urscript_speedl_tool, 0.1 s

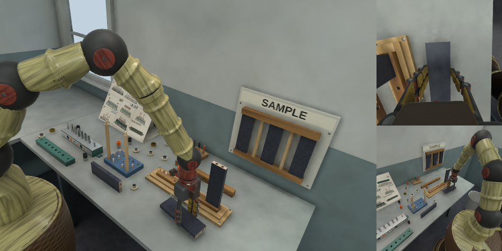R 56 769 676, 4 100 1, -71 3 -71, 61. Base. Camera 812, 4 48 88, 100 -9 0

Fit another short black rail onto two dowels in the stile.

speedl(in_tool([0.004, -0.044, -0.256, 0.74, 0.48, -0.70]), a=5)
rq_move(155)
set_base([0.000, 0.000, 0.00])
